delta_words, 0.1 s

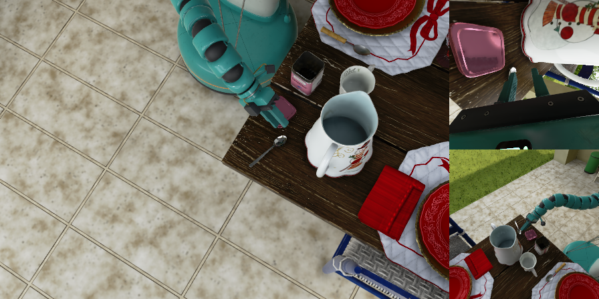R 25 1417 487, 59 64 -49, 61 -75 -24, 30. Camera 1488, -9 96 28, 100 9 0

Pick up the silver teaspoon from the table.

R left 6 down 5 near 20 tipaway 11 cw 15 tipright 13
